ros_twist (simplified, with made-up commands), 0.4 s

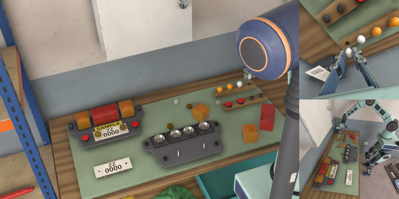R 692 -219 96, 34 -10 -94, 27 96 -1, 23. Base. Camera -565 561 1187, 74 -18 -64, -30 -95 -8

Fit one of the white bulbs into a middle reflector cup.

twist: {linear: {x: -0.070, y: 0.139, z: 0.127}, angular: {x: 0.00, y: 0.00, z: -0.23}}
gripper: {position: 0.014}
cmd_vel: {linear: {x: 0.000, y: 0.000}, angular: {z: 0.000}}
